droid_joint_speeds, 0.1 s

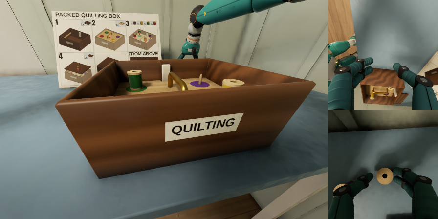R joints 92 60 -68 48 -101 62 -64, 729 -436 31, 39 -11 -91, -25 -97 1, 44, tips 0 -31 146, 12 30 147, -12 30 147. L joints 85 72 -34 115 -74 100 56, 434 187 190, -5 -26 -97, 99 -16 0, 44, tips 0 31 146, 12 -30 147, -12 -30 147. Torso joints 409. Base. Head -25 32. Camera 180 -39 160, 77 -37 -52, -43 -90 0

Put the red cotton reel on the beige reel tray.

[0.00, 0.00, 0.00, 0.00, 0.00, 0.00, 0.00, 0.73, 0.000, 0.104, 0.003, 0.000, -0.098, 0.002, 0.000, -0.093, -0.001, 0.00, 0.00, 0.00, 0.00, 0.00, 0.00, 0.00, 0.65, 0.000, 0.000, 0.000, 0.000, 0.000, 0.000, 0.000, 0.000, 0.000, 0.000, 0.000, 0.000, 0.00, 0.00, 0.00]
